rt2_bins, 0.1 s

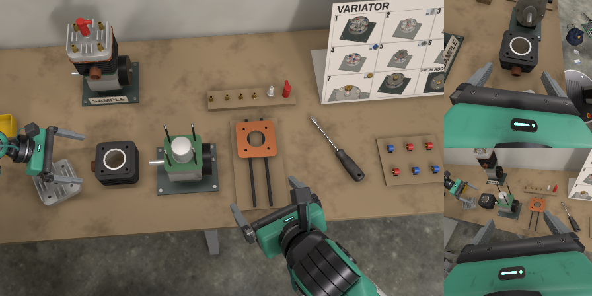R 542 -355 362, 71 28 -64, 37 -93 1, 110. L 748 88 88, 1 -77 -64, -100 0 0, 110. Base. Camera 349 -267 1113, 37 -2 -93, -7 -100 -1

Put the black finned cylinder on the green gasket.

0 128 128 128 128 128 128 1 128 122 123 128 128 128 0 128 128 128
